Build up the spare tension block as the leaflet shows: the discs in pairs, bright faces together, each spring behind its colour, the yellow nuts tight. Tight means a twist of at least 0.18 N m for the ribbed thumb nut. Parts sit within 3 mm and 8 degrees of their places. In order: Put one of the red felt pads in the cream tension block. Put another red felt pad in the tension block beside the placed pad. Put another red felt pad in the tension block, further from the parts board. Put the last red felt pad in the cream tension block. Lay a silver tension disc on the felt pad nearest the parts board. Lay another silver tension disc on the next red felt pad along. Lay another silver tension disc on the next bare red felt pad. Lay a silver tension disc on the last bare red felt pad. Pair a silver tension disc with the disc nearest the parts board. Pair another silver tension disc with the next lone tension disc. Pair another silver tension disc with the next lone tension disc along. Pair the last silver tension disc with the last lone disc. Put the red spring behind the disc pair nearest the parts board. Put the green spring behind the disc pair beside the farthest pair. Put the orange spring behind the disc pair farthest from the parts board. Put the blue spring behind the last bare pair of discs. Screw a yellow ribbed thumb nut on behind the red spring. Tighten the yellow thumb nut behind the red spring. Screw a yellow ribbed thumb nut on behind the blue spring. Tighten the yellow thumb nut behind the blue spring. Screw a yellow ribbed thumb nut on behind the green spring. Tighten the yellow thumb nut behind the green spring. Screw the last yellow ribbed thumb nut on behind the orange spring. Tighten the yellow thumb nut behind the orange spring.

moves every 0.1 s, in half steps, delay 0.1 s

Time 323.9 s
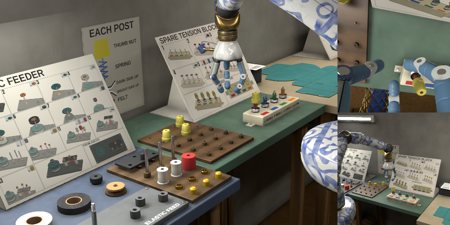C519 R536618638501600500576500565035t500475646i522513646m478513646e556529565

R443510490500396502500
R443508490500396502500
R443510490498396502500e497510512
R443510488498396502500
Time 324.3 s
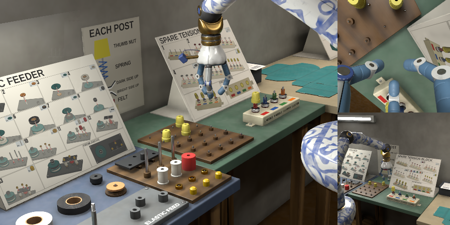C519 R523620636500600500507500600035t500475646i522513646m478513646e556530568

R443510488500398500500
R443510490500398500500
R441512489500400502500
R443518490500416502500
